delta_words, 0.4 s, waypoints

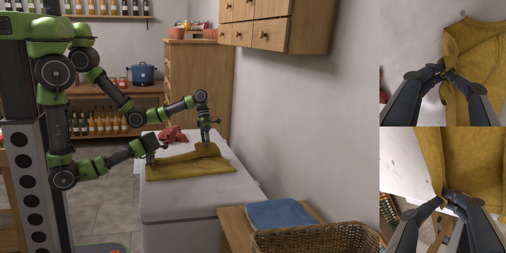R -187 597 1219, -7 88 46, 14 47 -87, 0, tips 0 -6 145, 12 7 146, -12 8 146. L 92 539 1317, 8 98 16, 15 15 -98, 0, tips 0 9 145, 12 -3 146, -12 -3 147. Base. Camera 1484, 0 32 95, 100 -1 0

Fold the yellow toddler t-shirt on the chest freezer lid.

R right 0t500528482i500479489m500478489 L right 1 down 2 near 5 tipaway 0 open 1t500472483i500521488m500523487 B500500500
